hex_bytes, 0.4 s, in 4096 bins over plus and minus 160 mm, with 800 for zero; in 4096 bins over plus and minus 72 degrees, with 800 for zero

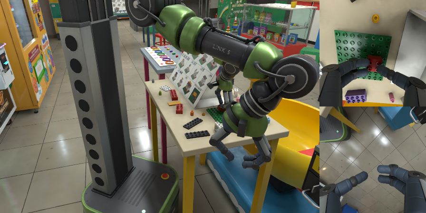R 170 376 427, 0 100 0, 90 0 -43, 19, tips 0 -18 129, 12 17 131, -12 17 131. L 274 511 966, 1 100 -1, -24 2 97, 14, tips 0 16 129, 12 -15 131, -12 -15 131. Base. Camera 542, -2 46 89, 100 3 0

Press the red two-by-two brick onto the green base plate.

800800800800800800D8F8008008008008008008008008007FF81583C800800800FFF800800800800800800800800800800800800
